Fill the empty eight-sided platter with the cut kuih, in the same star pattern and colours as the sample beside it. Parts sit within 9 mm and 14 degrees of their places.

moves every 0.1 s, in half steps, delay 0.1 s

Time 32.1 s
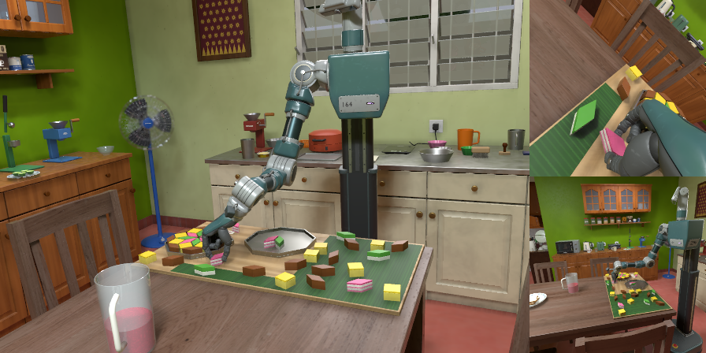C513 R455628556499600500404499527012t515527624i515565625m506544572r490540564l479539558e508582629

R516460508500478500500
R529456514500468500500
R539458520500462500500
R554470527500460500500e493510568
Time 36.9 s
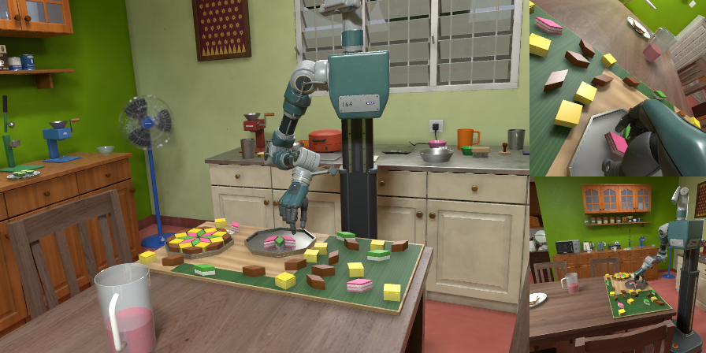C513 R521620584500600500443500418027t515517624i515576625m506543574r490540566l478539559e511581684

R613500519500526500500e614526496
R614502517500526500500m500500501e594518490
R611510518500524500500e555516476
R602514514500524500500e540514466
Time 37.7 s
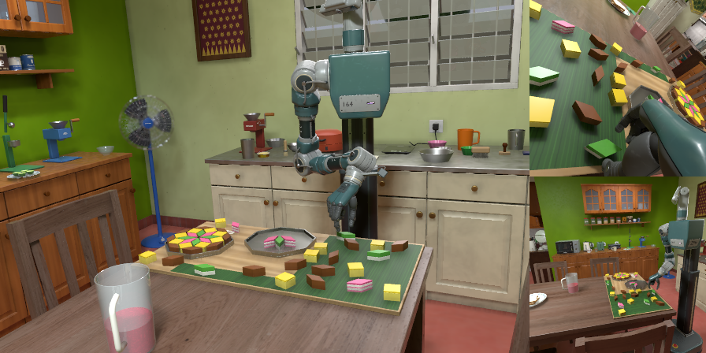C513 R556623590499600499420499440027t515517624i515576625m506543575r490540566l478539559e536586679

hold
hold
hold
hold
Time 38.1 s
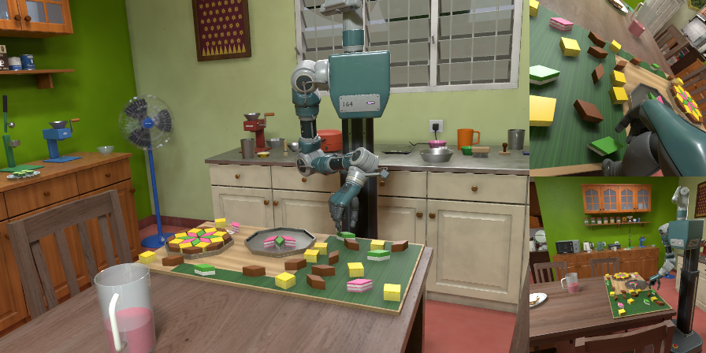C513 R556623590499600500419499441027t515517624i515576625m506543575r490540566l478539559e538586678

R500502500
hold
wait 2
R500514500t500503500i499498500
R498528499498500499500t500505500i499496500
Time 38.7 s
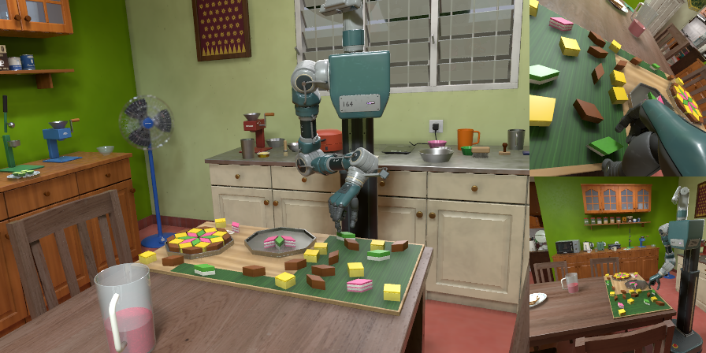C513 R556624590499600500419499441027t515517624i515576625m506543575r490540566l478539559e538586678

R498534499t500505500i500496500
R500528500t500505500i500495500
Rt500504500i500495500
R503506499t500504500
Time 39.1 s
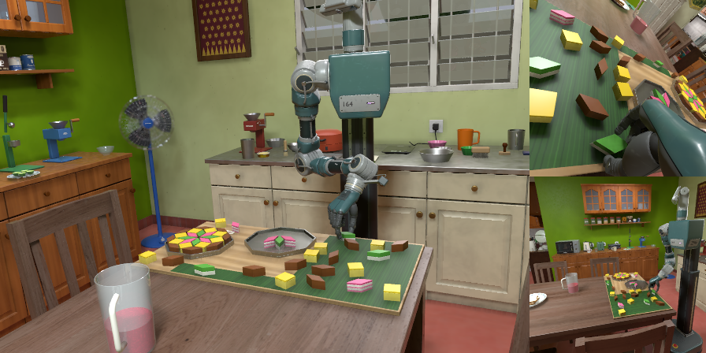C513 R555630590500600500419499441018t515524624i515570625m507543575r490540566l478539559e537586679

Rt500504500i500495500
Rt500504500i500495500
Rt500505500i500495500
Rt500501500i500499500
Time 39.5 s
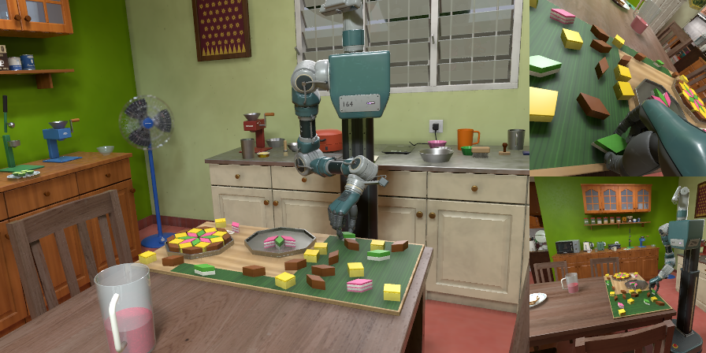C513 R555630590500600499419499441012t515528625i515566626m507543575r490540566l478539559e537586679

R502498501t500502499i500498499m500500499r500500499l500500499
R502496501m500500498
R502490501t500504499i500496499r500500498l501500498
R500482500500498500500m500500498
R491470499500494500500
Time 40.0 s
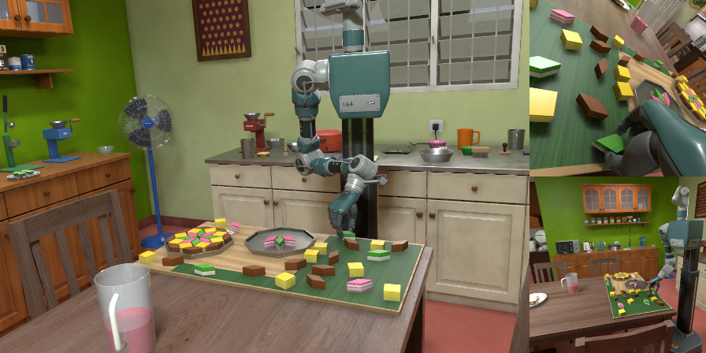C513 R555629590500600499419499441012t515528624i515565625m507543573r490540565l478539558e537586679

R477460500500490500500r500501499
R453456499500484500500
R431460501500480500500e425492510
R406472503502480501500e401484516
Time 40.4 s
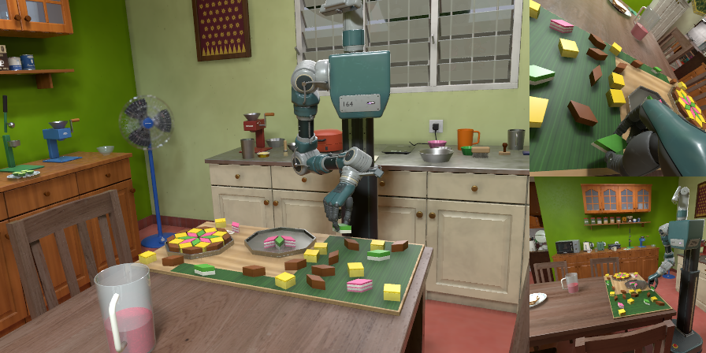C513 R551622590500600500423500436011t515528624i515565625m507543572r490541563l479540557e532586680

R389484504502480501500e386472523
R380494503500480500500e380458529
R380498503499478502500e377446531
R380498503499478502500e377432527
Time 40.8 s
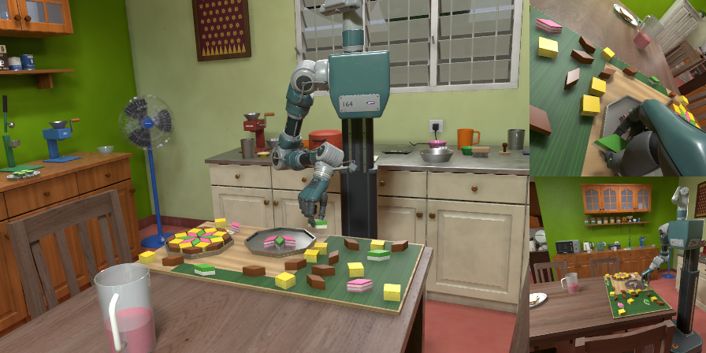C513 R526618591500600500434500424011t515528624i515564625m507543572r490541563l479539557e505578686

R380498503499478502500
R384500501500480500500
R395506502500480500500
R419510501500480500500
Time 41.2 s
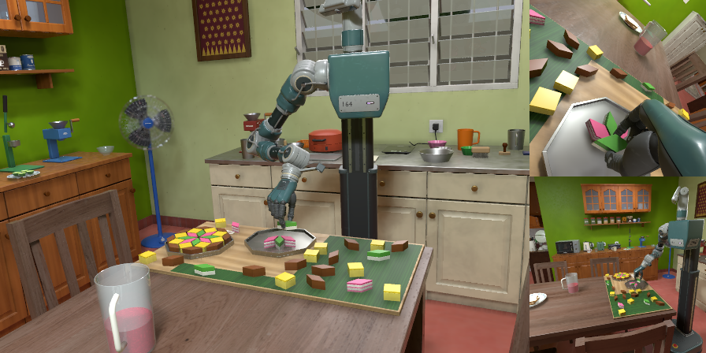C513 R505618591500600500445500417011t515528624i515564625m507543572r490541563l479539557e488566689

R445512501499480502500
R474506500
R491502499
R502500501
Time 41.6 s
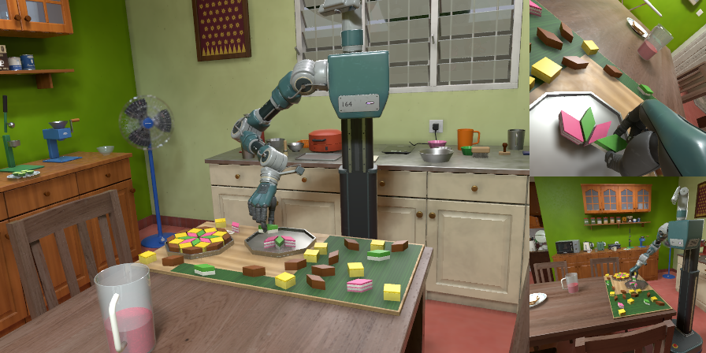C513 R492620591499600500456500410011t515528624i515564625m507543572r490541563l479539557e477555691

hold
hold
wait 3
R503500502
hold
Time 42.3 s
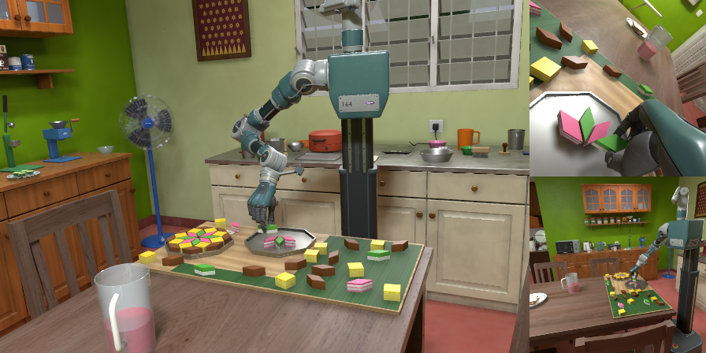C513 R492620591499600500455500411011t515528624i515564625m507543572r490541563l479539557e477555691

hold
hold
R498506499499498494500
R496514500497496489500e483478501
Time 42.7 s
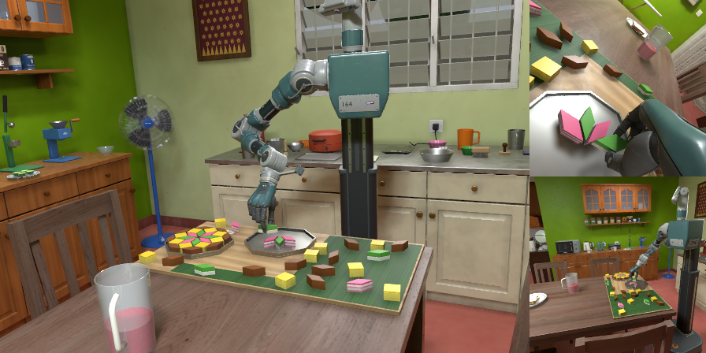C513 R492620592499600500455500411011t515528624i515564625m507543572r490541563l479539557e477555691

R496526500496496491500e490486501
R498534499
R503532499
R503524499
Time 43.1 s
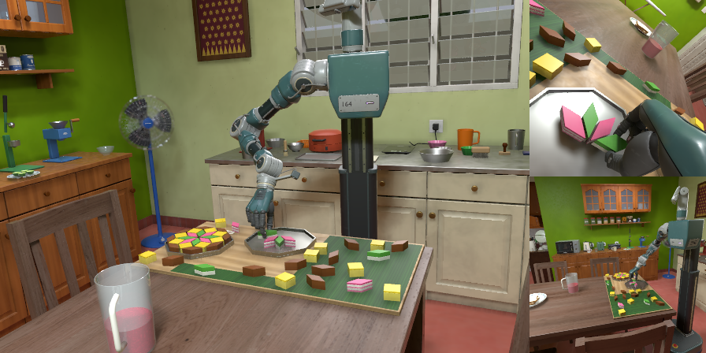C513 R491627591505600498457500410011t515528624i515564625m507543572r490541563l479539557e477554691

R503512499
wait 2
R502500501
hold
Rt500501500i500499500
R502502501t500499500i500499500
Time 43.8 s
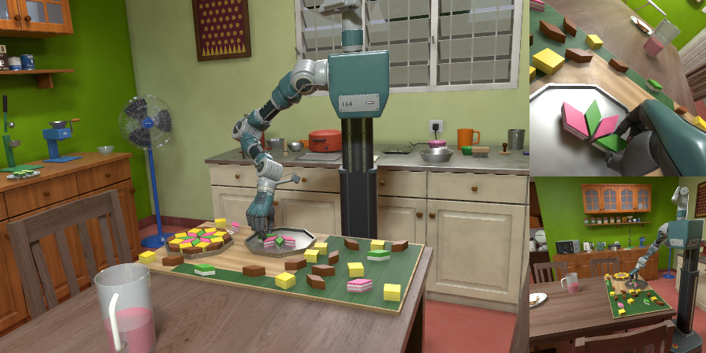C513 R491629591505600498457500410011t515528624i515564625m507543572r490541563l479539557e477555691

Ri500501500
Rt500498500i500502500
R503500499t500498500i500503500
Rt500497500i500503500
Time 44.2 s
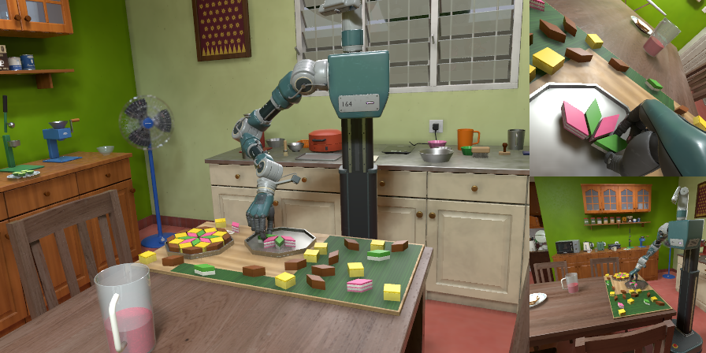C513 R491629591505600498457500410013t515527624i515566625m507543572r490541563l479539557e478555691

R503488499t500492500i500509500m500500501r500500501l500500501
R502472501t500492500i500509500m500500502r500500502
R500460504500506500500l500500502
R496462510502516501500r500500502
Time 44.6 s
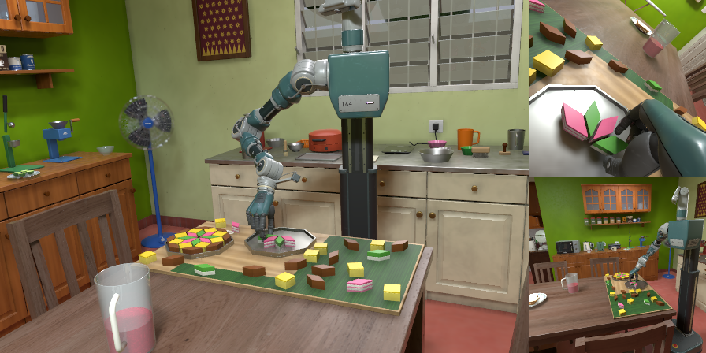C513 R491627591505600498457500410023t515520624i515574625m507543573r490541564l479540558e477554691

R489472517502526501500
R482486529501534503500
R472496541501540503500e532506536
R464500553501542503500
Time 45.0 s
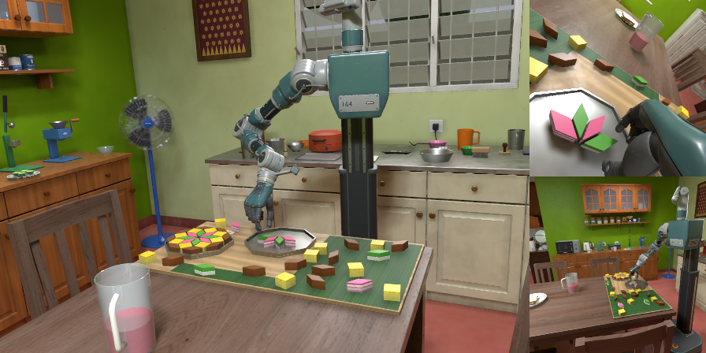C513 R488621596504600498441500419027t515518624i515576625m507543574r490541566l479539560e481555697

R458500559502542501500
R456500562502542501500
R456500562503542502500
R456500562503542502500e534494536
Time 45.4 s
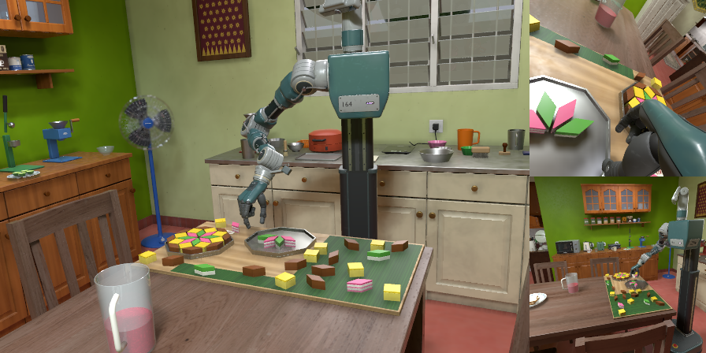C513 R480621607502600498420500440027t515518624i515576625m507543574r490541566l479539560e489554706

R457500561503542502500e533494530
R456500560503542502500e532496527
R457504558503542502500e533502523
R459512557503542502500e533508518
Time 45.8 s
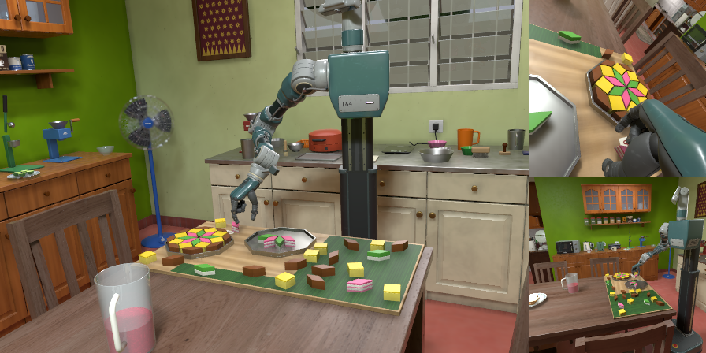C513 R471621620501600499406501465027t515518624i515576625m507543574r490541566l479539560e495553711

R466516547502542501500e533518507
R476516535502542501500e531528496
R486512519502532501500
R496506507502516501500
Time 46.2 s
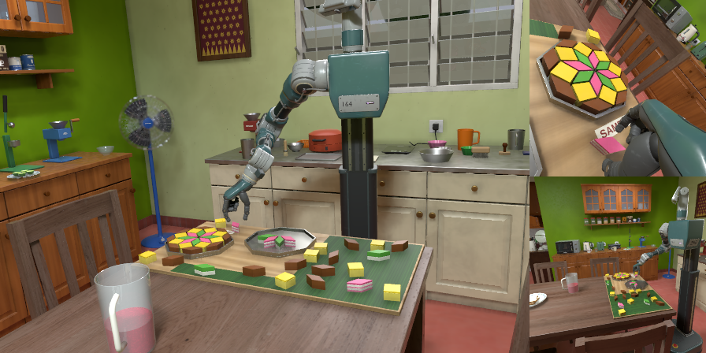C513 R465623628500600500400500490027t515518624i515576625m507543574r490541566l479539560e501556712

hold
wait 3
R501498498
R500498496
hold
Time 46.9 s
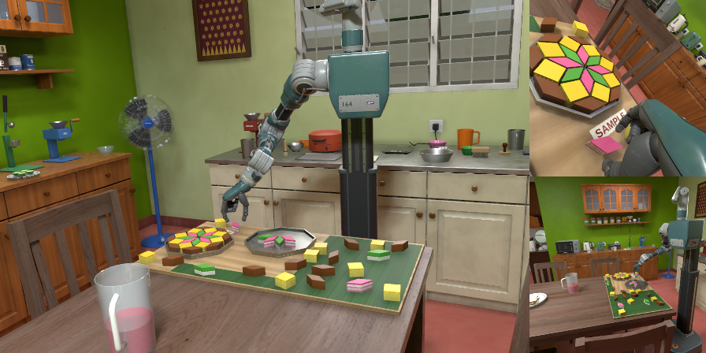C513 R464624629500600500400500497027t515518624i515576625m507543574r490541566l479539560e502558711

hold
hold
R502514501500504500500t501504500i500497500
R502528501500508500500t501506500i500495500
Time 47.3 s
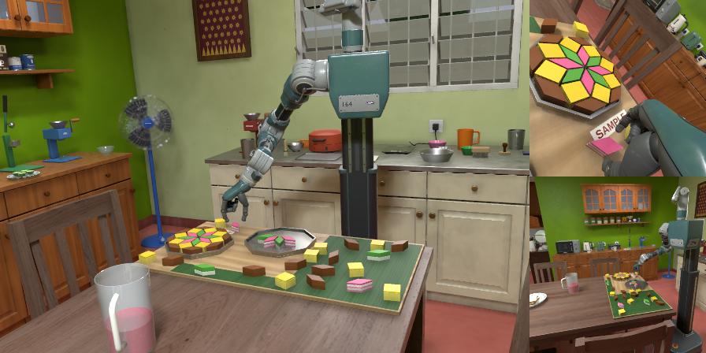C513 R464624629500600500400500497027t515518624i515576625m507543574r490541566l479539560e502558711

R502532501
R500526500502504501500t500504500i500495500
R501514498t500504500i500495500
R501506498500502500500i500495500
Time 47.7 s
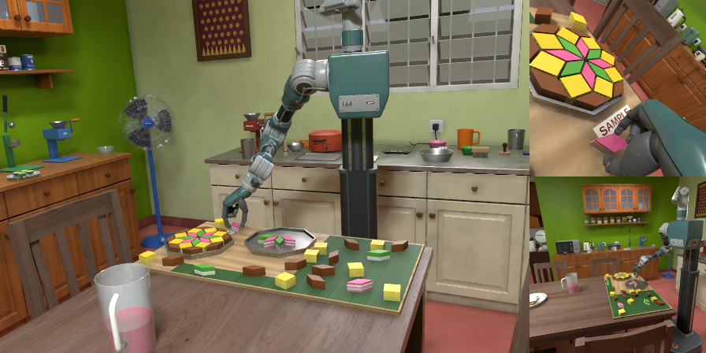C513 R464630629500600501400500501017t515524624i515569625m507543574r490541566l479539560e504562709

Rt500504500i500495500
Rt500504500i500495500
Rt499504500i500495500
Rt500502499i500498499
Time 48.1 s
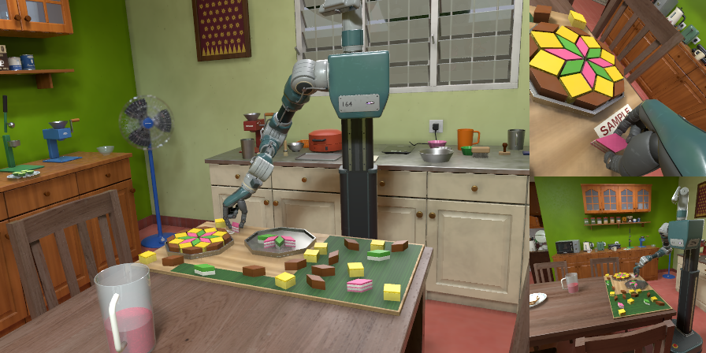C513 R464630629500600501400500502012t516527625i515565626m507543574r490541566l479539560e504562709

R503498499i500498499m500500499r500500499l500500499
R503496499r500500498l500500498
R501488498m500500498
R501480498
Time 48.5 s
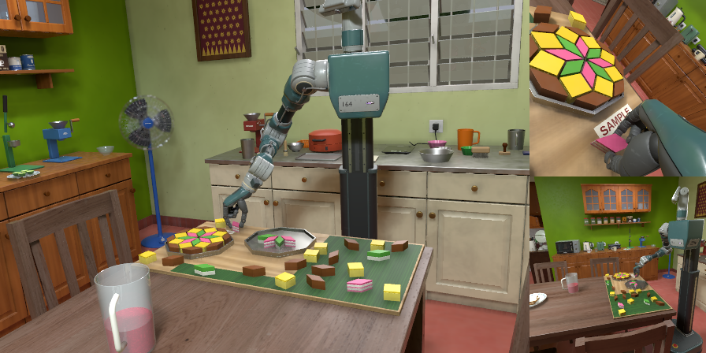C513 R464630629500600501400500502012t515527624i515565625m507543573r490541565l478540558e504562709

R509468494500496500500
R518460486500490500500e483486504
R531456470500486500500e479492496
R545460455500484500500e482504484
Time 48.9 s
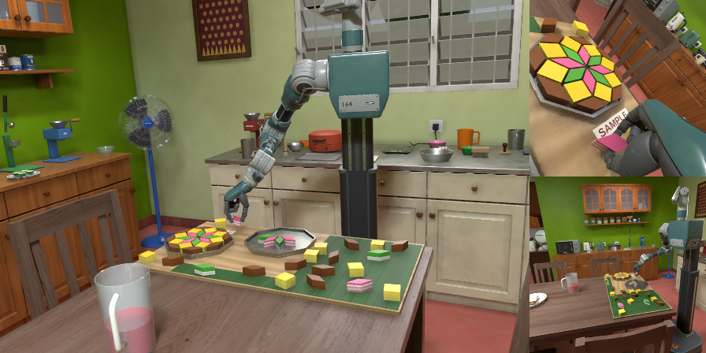C513 R466622626500600501400500497012t515527624i515565625m507543572r490540564l478540558e502560709

R562470439500482500500e490524468
R574482431500482500500e494538454
R580492425500482500500r500500499e500548443
R580498425500482500500e506550438
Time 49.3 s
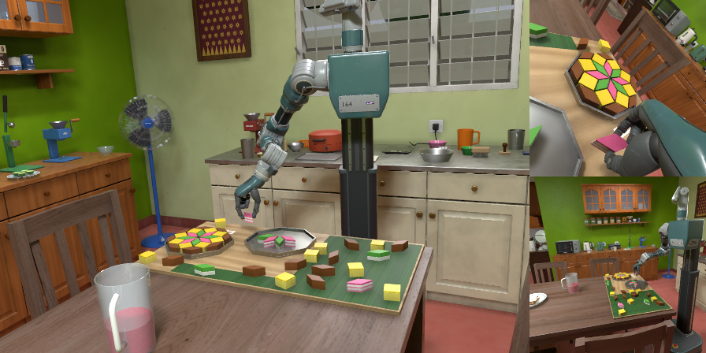C513 R478618615500600501401500486012t515527624i515565625m507543572r490540564l478540558e501564704

R576502427500482500500e510548438
R570508433500482500500e513540442
R556512448500482500500e510526457
R539514463500484500500e502514475
